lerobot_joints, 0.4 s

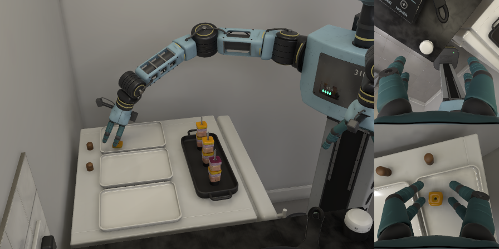R joints 96 66 -113 64 -99 59 -37, 561 -586 45, 27 -29 -92, -74 -67 -1, 47, tips 19 -32 131, 19 32 131, -19 32 131, -19 -32 131. L joints 118 48 -89 109 -64 104 -25, 399 163 284, 0 0 -100, 0 -100 0, 112, tips 19 66 131, 19 -66 131, -19 -66 131, -19 66 131. Torso joints 683. Base. Camera 1164 384 837, -59 -59 -56, -70 71 -1
{"right_j1.pos": 95.5, "right_j2.pos": 65.9, "right_j3.pos": -113.1, "right_j4.pos": 64.4, "right_j5.pos": -98.9, "right_j6.pos": 58.6, "right_j7.pos": -37.4, "right_grip.pos": 42, "right_thumb_x.pos": 18.6, "right_thumb_y.pos": -31.6, "right_thumb_z.pos": 131.2, "right_index_x.pos": 18.6, "right_index_y.pos": 31.6, "right_index_z.pos": 131.2, "right_middle_x.pos": -18.6, "right_middle_y.pos": 31.7, "right_middle_z.pos": 131.1, "right_ring_x.pos": -18.6, "right_ring_y.pos": -31.7, "right_ring_z.pos": 131.2, "left_j1.pos": 118.4, "left_j2.pos": 47.5, "left_j3.pos": -88.8, "left_j4.pos": 109.5, "left_j5.pos": -64.0, "left_j6.pos": 104.0, "left_j7.pos": -24.6, "left_grip.pos": 100, "left_thumb_x.pos": 18.6, "left_thumb_y.pos": 66.1, "left_thumb_z.pos": 131.0, "left_index_x.pos": 18.6, "left_index_y.pos": -66.1, "left_index_z.pos": 131.1, "left_middle_x.pos": -18.6, "left_middle_y.pos": -66.1, "left_middle_z.pos": 131.1, "left_ring_x.pos": -18.6, "left_ring_y.pos": 66.1, "left_ring_z.pos": 131.0, "t1.pos": 683.2, "forward.pos": 0.0, "left.pos": 0.0, "turn_left.pos": 0.0}

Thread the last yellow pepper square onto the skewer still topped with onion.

{"right_j1.pos": 94.6, "right_j2.pos": 65.1, "right_j3.pos": -113.8, "right_j4.pos": 64.2, "right_j5.pos": -99.8, "right_j6.pos": 57.6, "right_j7.pos": -35.7, "right_grip.pos": 42, "right_thumb_x.pos": 18.6, "right_thumb_y.pos": -31.2, "right_thumb_z.pos": 131.1, "right_index_x.pos": 18.6, "right_index_y.pos": 32.0, "right_index_z.pos": 131.1, "right_middle_x.pos": -18.6, "right_middle_y.pos": 32.4, "right_middle_z.pos": 131.1, "right_ring_x.pos": -18.6, "right_ring_y.pos": -31.4, "right_ring_z.pos": 131.2, "left_j1.pos": 118.4, "left_j2.pos": 47.5, "left_j3.pos": -88.8, "left_j4.pos": 109.5, "left_j5.pos": -64.0, "left_j6.pos": 104.0, "left_j7.pos": -24.6, "left_grip.pos": 100, "left_thumb_x.pos": 18.6, "left_thumb_y.pos": 66.1, "left_thumb_z.pos": 131.0, "left_index_x.pos": 18.6, "left_index_y.pos": -66.1, "left_index_z.pos": 131.1, "left_middle_x.pos": -18.6, "left_middle_y.pos": -66.1, "left_middle_z.pos": 131.1, "left_ring_x.pos": -18.6, "left_ring_y.pos": 66.1, "left_ring_z.pos": 131.0, "t1.pos": 683.2, "forward.pos": 0.1, "left.pos": 0.0, "turn_left.pos": 0.0}
